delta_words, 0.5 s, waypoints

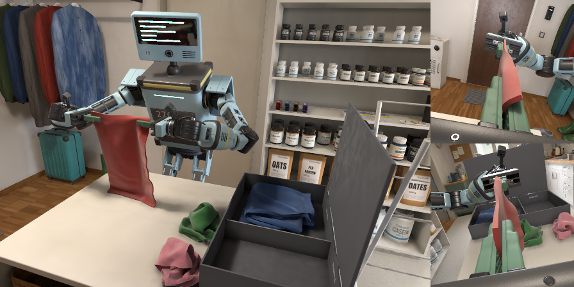R -459 318 1102, 95 1 -33, -33 -1 -95, 3. L -274 309 1038, -95 -2 31, 31 -1 95, 3. Base. Camera 1467, 1 35 94, 100 -4 0

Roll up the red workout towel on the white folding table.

R down 1 tipaway 0 close 3 L down 1 tipaway 0 close 3 B500500500
